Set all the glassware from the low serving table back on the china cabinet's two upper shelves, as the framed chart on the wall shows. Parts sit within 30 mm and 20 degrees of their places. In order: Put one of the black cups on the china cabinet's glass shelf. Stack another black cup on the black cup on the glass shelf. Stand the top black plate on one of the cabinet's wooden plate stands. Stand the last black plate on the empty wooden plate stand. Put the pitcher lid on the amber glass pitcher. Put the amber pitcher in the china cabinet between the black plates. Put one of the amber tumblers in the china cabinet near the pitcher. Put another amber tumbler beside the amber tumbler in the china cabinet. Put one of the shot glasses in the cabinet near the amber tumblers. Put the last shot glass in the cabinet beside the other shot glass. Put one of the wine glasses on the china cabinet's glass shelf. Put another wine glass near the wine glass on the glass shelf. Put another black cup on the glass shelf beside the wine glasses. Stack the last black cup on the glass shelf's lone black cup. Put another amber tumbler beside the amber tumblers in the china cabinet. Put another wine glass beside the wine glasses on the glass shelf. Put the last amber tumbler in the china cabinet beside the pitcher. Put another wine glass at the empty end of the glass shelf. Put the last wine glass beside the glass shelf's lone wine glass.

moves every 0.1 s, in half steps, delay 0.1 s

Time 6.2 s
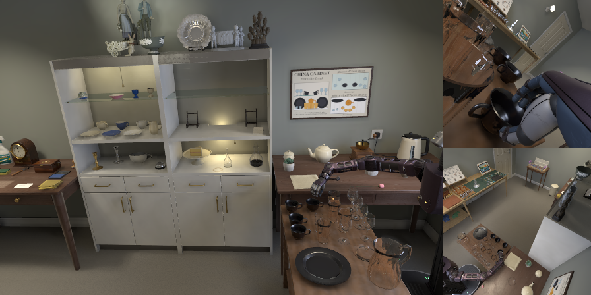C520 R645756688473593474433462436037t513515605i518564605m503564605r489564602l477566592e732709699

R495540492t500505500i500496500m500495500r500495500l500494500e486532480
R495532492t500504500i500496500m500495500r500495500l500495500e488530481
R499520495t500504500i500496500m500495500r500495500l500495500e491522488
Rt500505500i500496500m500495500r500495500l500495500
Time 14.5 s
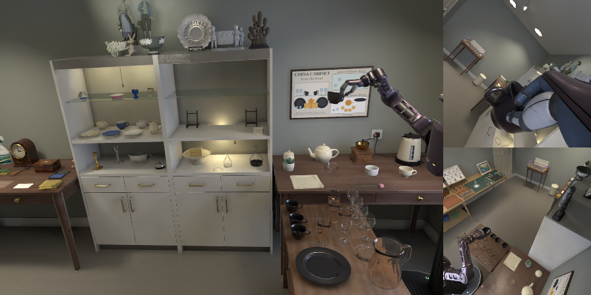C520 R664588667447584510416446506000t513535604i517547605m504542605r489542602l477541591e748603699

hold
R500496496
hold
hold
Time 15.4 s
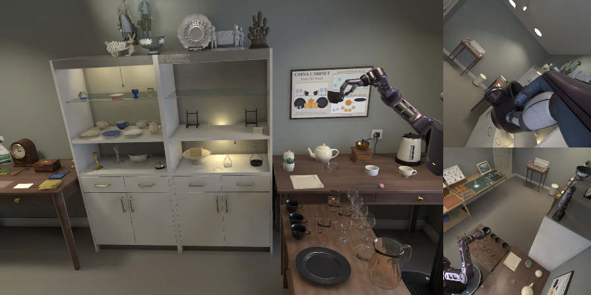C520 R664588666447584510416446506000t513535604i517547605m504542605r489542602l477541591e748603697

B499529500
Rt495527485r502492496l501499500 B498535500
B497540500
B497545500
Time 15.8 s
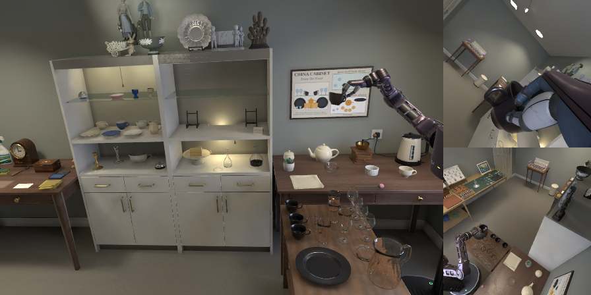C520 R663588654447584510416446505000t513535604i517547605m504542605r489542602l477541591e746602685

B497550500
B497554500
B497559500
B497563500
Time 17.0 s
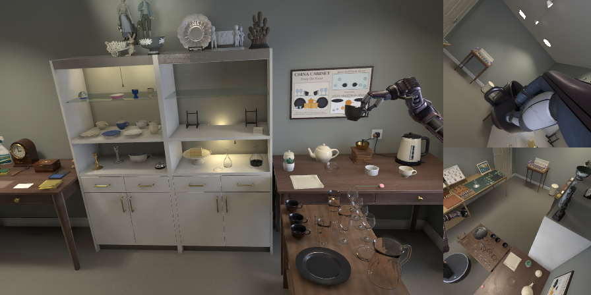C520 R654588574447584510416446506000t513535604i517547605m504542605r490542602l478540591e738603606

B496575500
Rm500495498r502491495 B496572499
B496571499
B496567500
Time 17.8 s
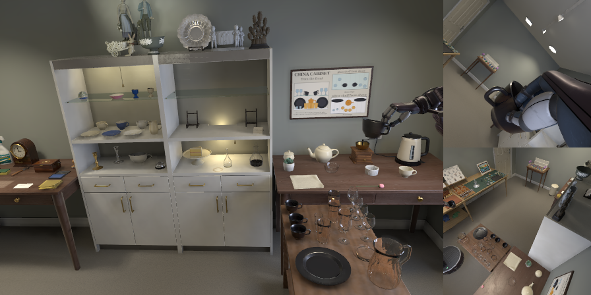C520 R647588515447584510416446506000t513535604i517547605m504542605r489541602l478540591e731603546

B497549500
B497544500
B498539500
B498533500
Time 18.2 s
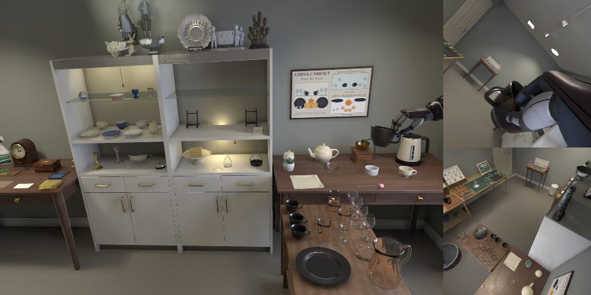C520 R645588494447584510416446506000t513535604i517547605m504542605r489541602l478540591e729603525

B498527500
B499520500
B499515500
B500508500
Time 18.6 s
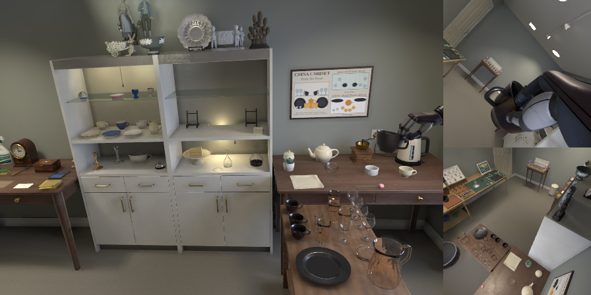C520 R643588481447584510416446506000t513535604i517547605m504542605r489541602l478540591e727603513

hold
B503500500
B508501500
B513501500
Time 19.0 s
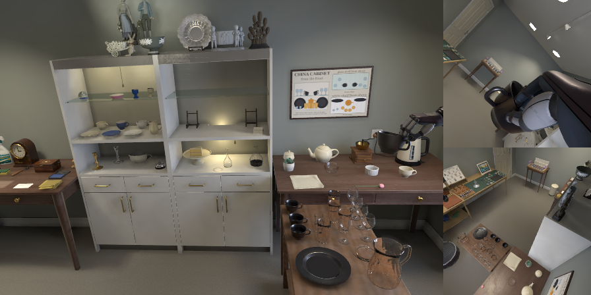C520 R643588480447584510416446506000t513535604i517547605m504542605r489541602l478540591e727603511

B517501500
B522501500
B527502500
Rr502490494l499501500 B530502500
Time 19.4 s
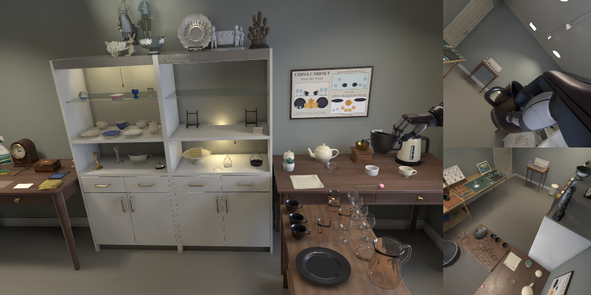C520 R636588480447584510416446506000t513535604i517547605m504542605r489541602l478540591e719603512

B535503500
B539503500
B543503500
B546503501
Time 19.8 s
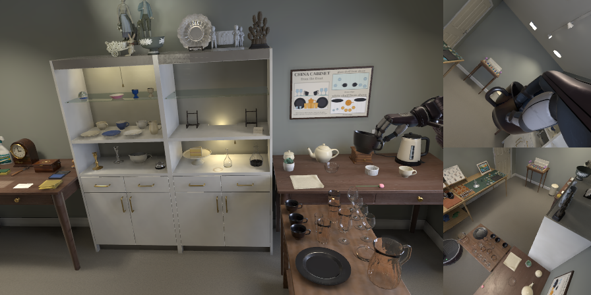C520 R622588482447584510416446506000t513535604i517547605m504541605r487540601l477541591e705603513

B550503500
Ri499480490m500497498r504490495 B554503500
B557504500
B559504501
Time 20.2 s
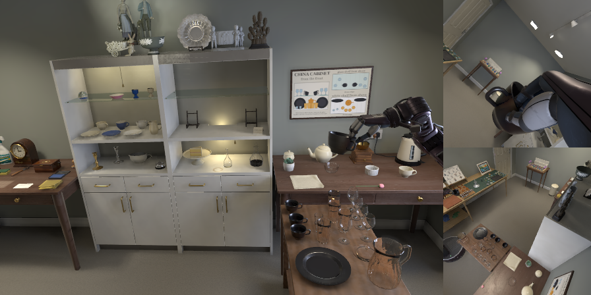C520 R601588484447584510416446506000t513535604i517547605m504541605r489540601l477541591e684603516

Rr499496497 B562504500
Rr498498498 B565504500
B567505500
Ri499481490r500494496 B569505501
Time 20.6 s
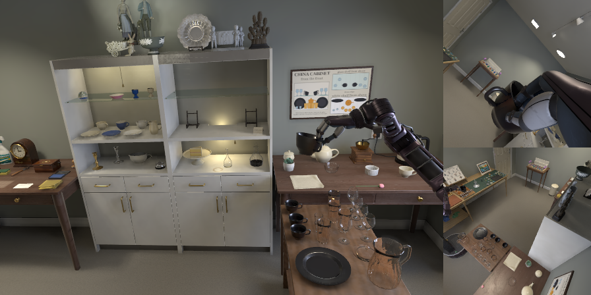C520 R574588487447584510416446506000t514535604i518547605m504542605r491542602l477541591e658603518

Rt496527486m500495498r500491495 B570505500
B571504500
B573505500
Rr502490494 B573505501
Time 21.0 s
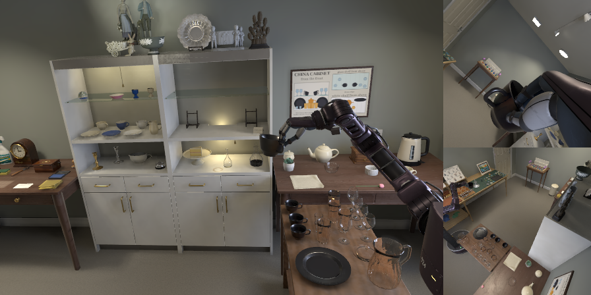C520 R544588490447584510416446505000t513535604i517547605m504543605r489543602l477541591e628603522

B573505500
B574505500
R502498497 B574505500
B573505501
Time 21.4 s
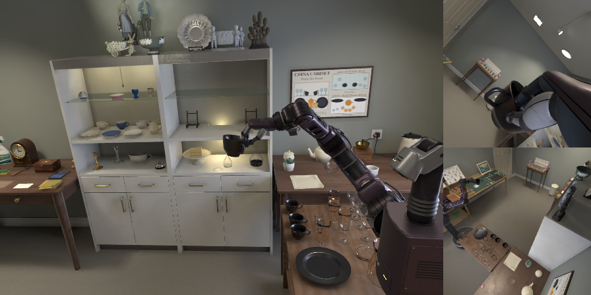C520 R513588493447584510416446505000t513535604i517547605m504542605r489542601l477541591e596603525

Ri500480490r502492495 B573505500
B571505500
B571505500
Rr501494496 B569504501
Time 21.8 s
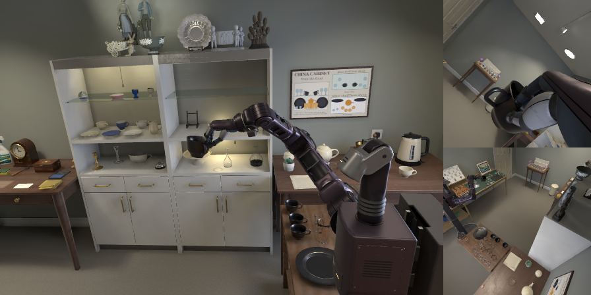C520 R482588496447584510416446505000t513535604i516547605m504542605r490542601l477541591e565603528

B567504500
B564504500
Rr500495497l500499500 B561504500
B560504501
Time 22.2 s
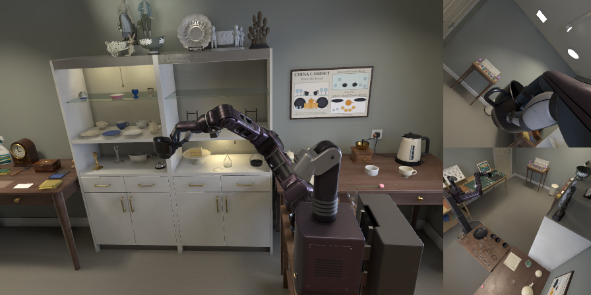C520 R453588499447584510416446505000t513535604i516547605m504542605r491543601l477541591e537603531

B557504500
B553504500
B549504500
B545503500
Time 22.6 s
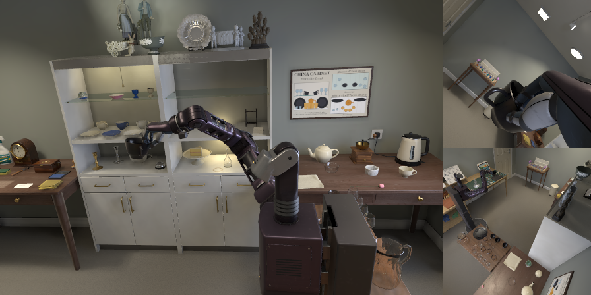C520 R428588501447584510416446505000t513535604i516547605m504542605r490543601l477540591e512603533

B541503500
B538502500
B534502500
B530502501
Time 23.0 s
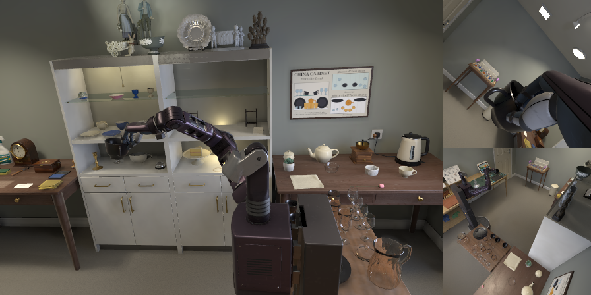C520 R411588503447584510416446505000t513535604i516547605m504542605r490543601l477540591e494603535

B526502501
B521501500
B516501500
B511501500
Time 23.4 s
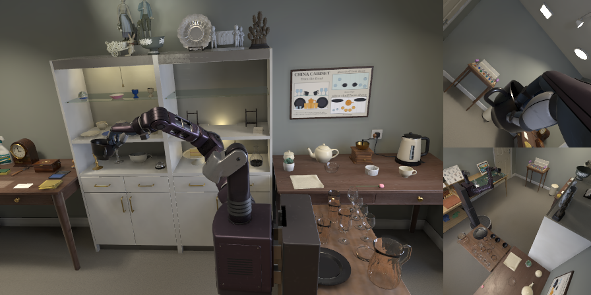C520 R399588504447584510416446505000t513535604i516547605m504542605r490543601l477540591e483603536

Rt498526486m500495497l501500500 B506501500
B503500499
B504501497
B509502493
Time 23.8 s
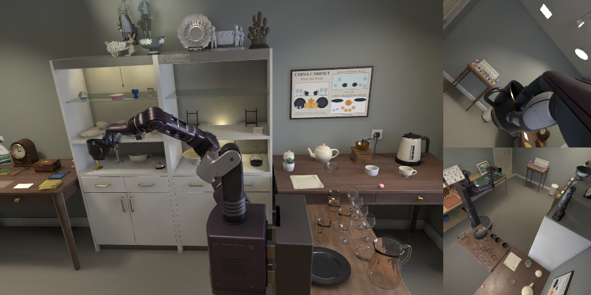C520 R396588504447584510416446505000t513535604i516547605m503543605r490543601l477541591e480603536

B515504488
B520505484
B526507479
B532508475
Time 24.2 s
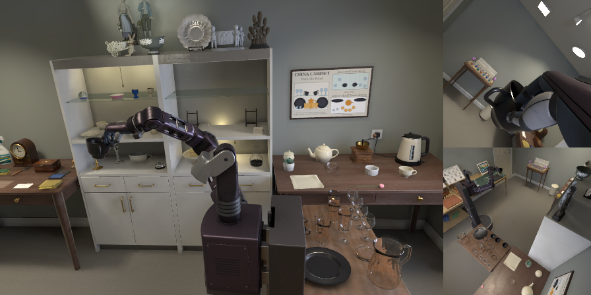C520 R393588508447584512416446508000t513535604i516547605m503543605r490543601l477541591e477603537

B537510471
B541511467
B546511463
Ri500481490r500495498 B551512460
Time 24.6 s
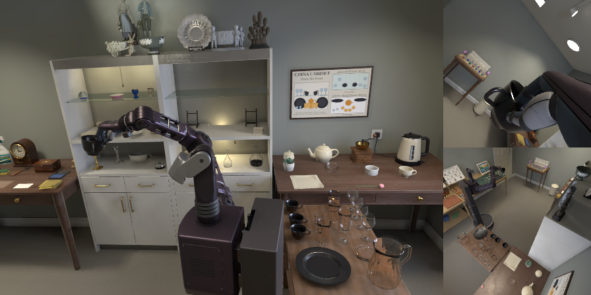C520 R385588516448584516417446515000t513535604i516547605m503543605r490543601l477541591e471603538

B555513457
B558514454
B562514451
Rr501493497 B565515449
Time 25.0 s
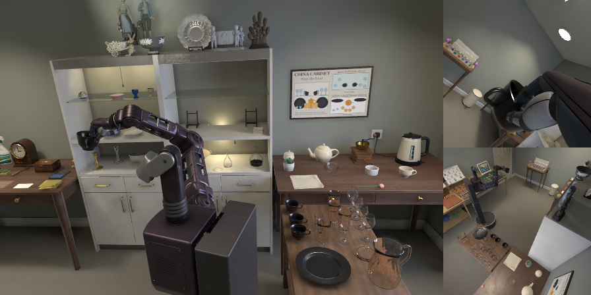C520 R373588531450584522420446525000t513535604i517547605m503543605r489544602l477541591e462603542

B567516447
B569516445
B571516444
B572516443
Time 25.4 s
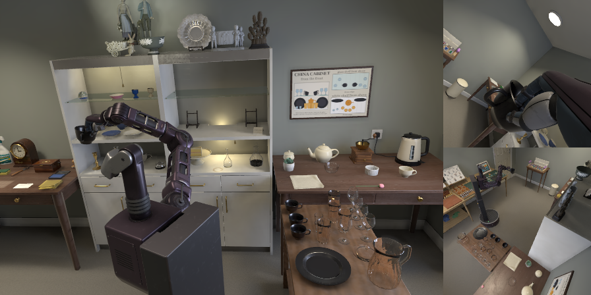C520 R361588551455584530425446537000t513535604i517547605m503543605r489543602l477540591e451603548

B573516442
B574516441
B574517442
B572517443
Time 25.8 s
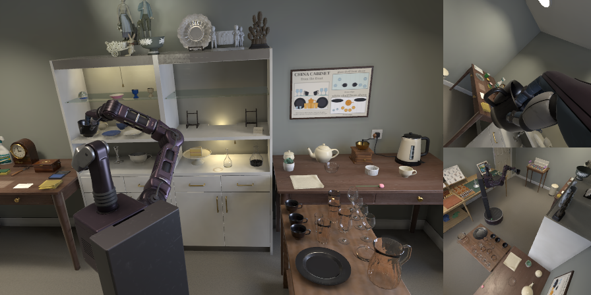C520 R353588575460584537432446550000t513535604i517547605m503543605r489543602l477540591e440603557

B572516443
B570516445
B568516447
B565515448
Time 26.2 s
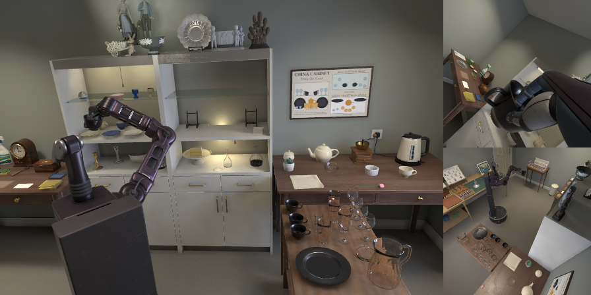C520 R348588599467584543441446560000t513535604i517547605m503543605r489543602l477540591e431603567

B563514450
B559514453
B556513456
B552512459
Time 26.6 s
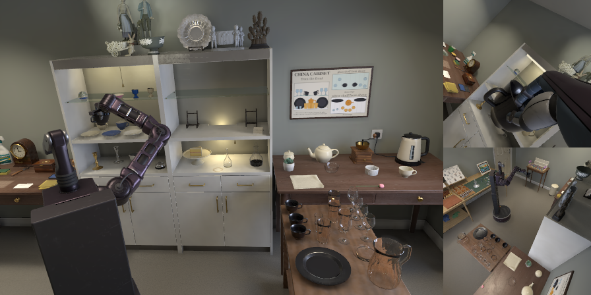C520 R347588621474584548451446569000t513535604i517547605m503543605r489543602l477540591e425603576

B548512462
B543511466
B538510470
B532508474
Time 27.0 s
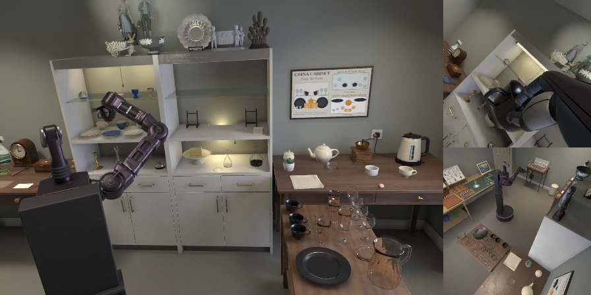C520 R349588638480584550459446574000t513535604i517547605m503543605r489543602l477540591e421603585

B527507478
B522506483
Rr502493496l499500500 B516504487
B511503491
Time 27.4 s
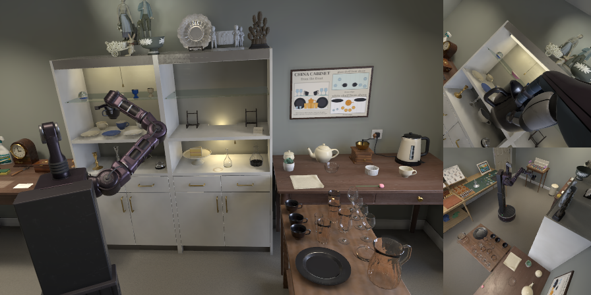C520 R351588648483584551464446576000t513535604i517547605m503543605r489543602l477540591e420603590

hold
B503501498
Rr501494497l501501500 B506501495
B512503490
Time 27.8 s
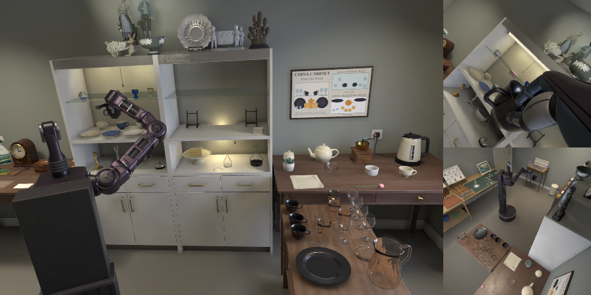C520 R352588650484584552466446577000t513535604i517547605m503543605r490543601l476540591e419603591

B518505486
B523507481
B529508477
B534509472
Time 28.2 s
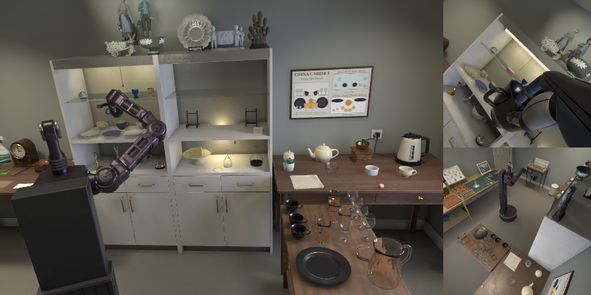C520 R354588655486584552469446578000t513535604i517547605m503543605r490543602l477541591e418603594

B540509468
B544510465
B549512461
B552513458
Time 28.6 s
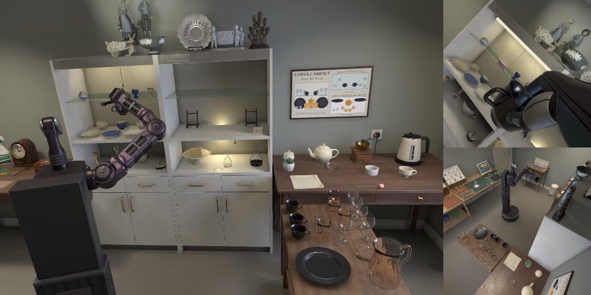C520 R358588668491584554476446581000t513535604i517547605m503543605r490543602l477541591e417603601

B556513455
B559514452
B563515449
B565515448
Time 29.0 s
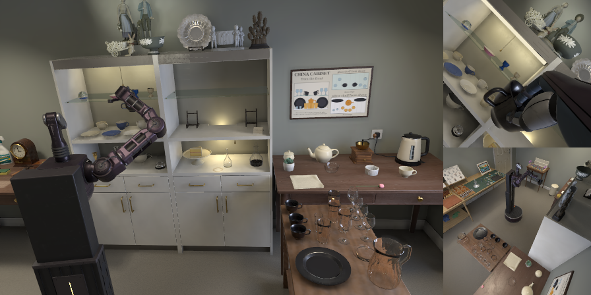C520 R367588685498584554487446583000t513535604i517547605m503543605r490543602l477541591e416603611

B568515446
B570516444
B572516442
B572516442
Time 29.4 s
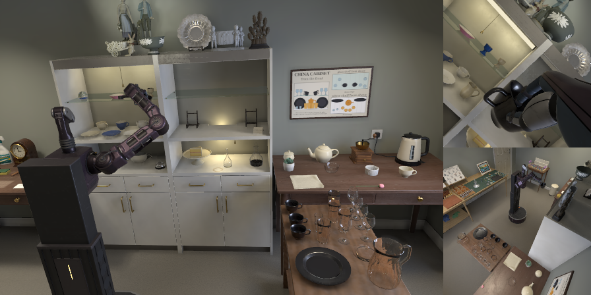C520 R380588704507584554500446584000t513535604i517547605m503543605r490543602l477541591e417603623

B573516442
B573517442
B573516442
B572516442
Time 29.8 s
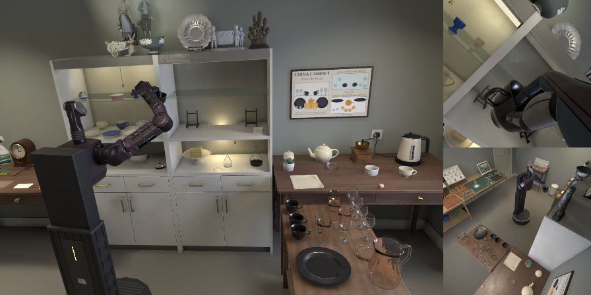C520 R398588723516584552515446583000t513535604i517547605m503543605r490543602l477541591e420603636

Rt499526486i499482491m501494497r501495497 B571516442
B568516445
B567515446
Rt499527486i498484492 B565515448
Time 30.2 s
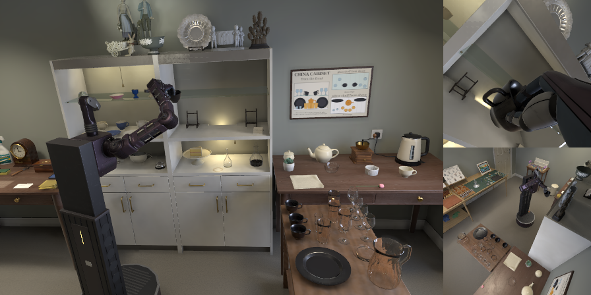C520 R418588737524584548529446579000t513535604i519546605m503543605r490544602l477541591e425603648

B562514450
B558514453
Rt499525487i501479489m500493496r500496498 B555513456
Ri502477488 B551512459
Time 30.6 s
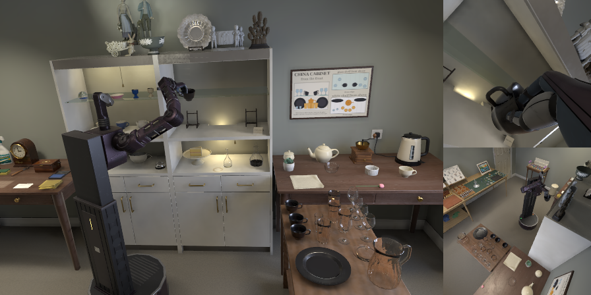C520 R437588747531584544540446574000t513536604i514548605m503543605r490542601l477541591e431603657

B546511463
Ri499481490m501495497 B541511467
Rt499527486i499483492m502496498r501495498 B537510470
B531508475
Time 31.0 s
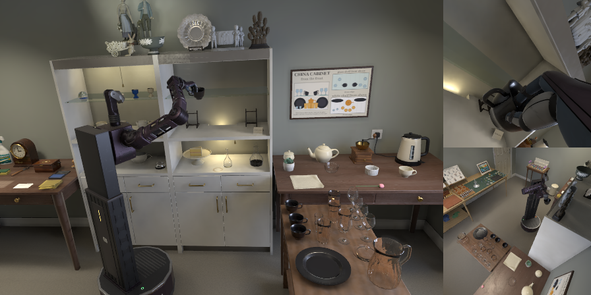C520 R453588752536584540548446569000t513534604i518546605m502542605r489544601l477541591e436603664

Rm501495497 B527506479
Ri501480490m501493496 B521505483
Rt499525487i501479489 B516504487
B510503492
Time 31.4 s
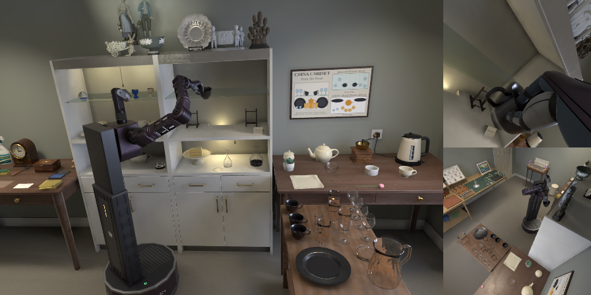C520 R463588755539584538553446566000t513536604i515547605m503543605r490543601l477541591e440603668

Ri500481490m500493496
Rt498526486i498483492m500492496r501494497
hold
Ri499483491m501494496
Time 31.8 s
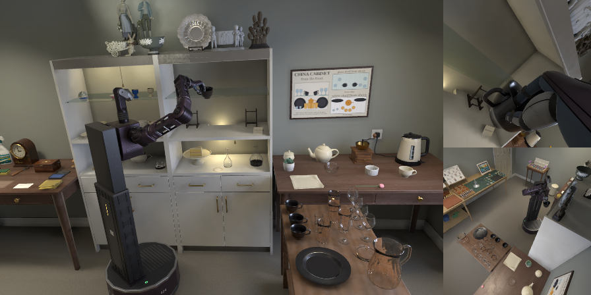C520 R464588755539584537554446565000t514535604i518547605m503543605r490544602l477541591e441603668

Rt498527486i497485493m500493496
hold
Ri500481490
Rt499525487i502477488m501495498r500497499
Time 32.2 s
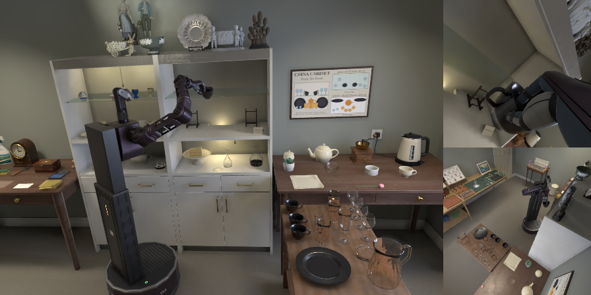C520 R464588755539584537554446565000t513536604i513548605m502542605r490542601l477541591e441603669

hold
Ri499480490m502496498
Rt498527486i498483492m502494497r501494497
R499498502
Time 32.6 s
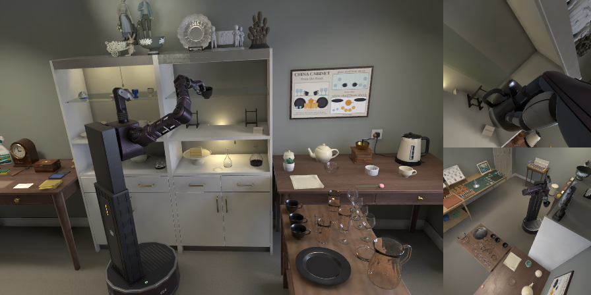C520 R464588755539584537554446565000t513535605i518546605m502543606r489544602l477541591e441603669

R510496511497508494500i497486493m501493496r501492496e495488509
R521496524492516486500t499528485i496487494m500492495r501492496e490470522
R510496562493516489500e478446545
R491498602494510494500t499526486i500480490r501495498e471434573
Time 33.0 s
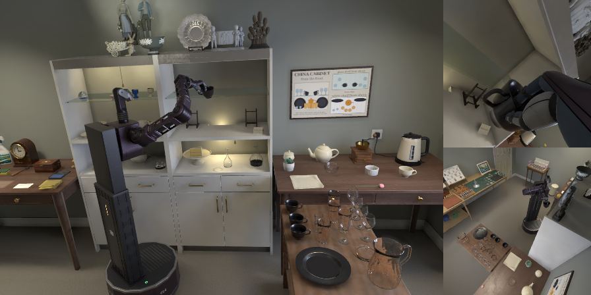C520 R467588757544583533555446563000t513535604i516547605m503542605r489543602l477541591e440600671

R475498629i501478488m501495497e470442598
R468500637498500499500e474460615
R467502638499500502500t498526486i499481490m502496498e471476624
R468502637e465486630
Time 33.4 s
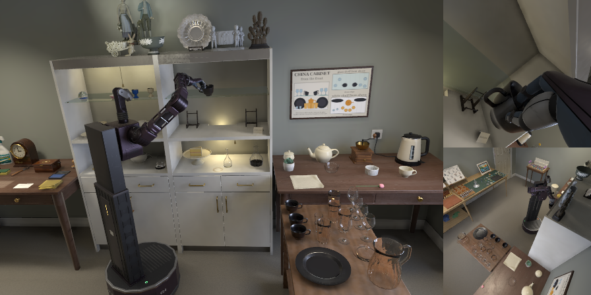C520 R464588779547583528556447563000t513535604i517547605m502542605r489543602l477541591e434589689

R467500638500500500500i499483491m501495497r501494497e456494634
R465500637500500500500i499482491m501493496e444504639
R469504623496500502500e436516632
R474508603494500506500e433526621
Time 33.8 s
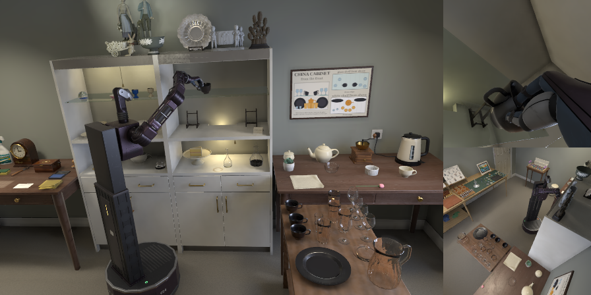C520 R459588806546585527558448563000t513535604i517547605m503542605r489543602l477541591e425587716

R484512563490500508500e445524589
R491514527489500510500e463518555
R495510504e484510523
hold
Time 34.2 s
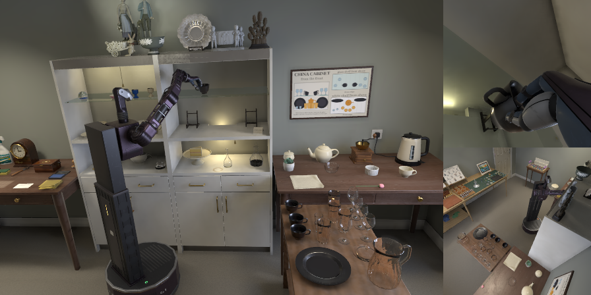C520 R456591820541589521560456567000t513535604i517547605m504542605r489543602l477541591e415591734

hold
hold
hold
hold
